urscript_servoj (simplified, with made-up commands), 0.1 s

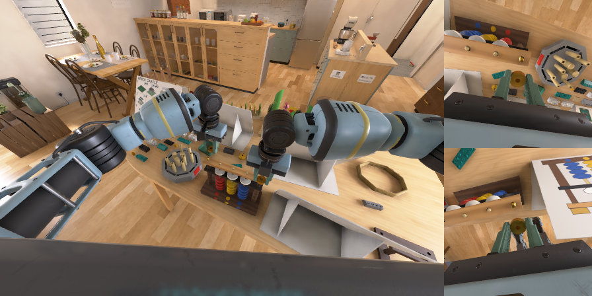R joints 104 33 -99 113 89 -83 -80, 395 -114 247, 0 0 -100, -34 -94 0, 29. L joints 88 15 -75 76 75 -98 35, 525 69 247, 0 0 -100, 38 92 0, 27. Torso joints 502. Base. Head 3 45. Camera 115 4 669, 70 4 -71, 5 -100 0
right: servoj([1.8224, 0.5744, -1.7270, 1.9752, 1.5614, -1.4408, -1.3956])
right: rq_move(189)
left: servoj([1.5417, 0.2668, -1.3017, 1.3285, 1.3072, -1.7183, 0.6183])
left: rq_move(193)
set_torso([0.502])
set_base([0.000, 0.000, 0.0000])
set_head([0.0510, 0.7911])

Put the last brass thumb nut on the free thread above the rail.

right: servoj([1.8174, 0.5718, -1.7272, 1.9478, 1.5600, -1.4395, -1.4198])
right: rq_move(254)
left: servoj([1.5322, 0.2847, -1.3013, 1.3637, 1.3060, -1.7193, 0.6340])
left: rq_move(255)
set_base([0.000, 0.000, -0.0001])
set_head([0.0523, 0.7884])
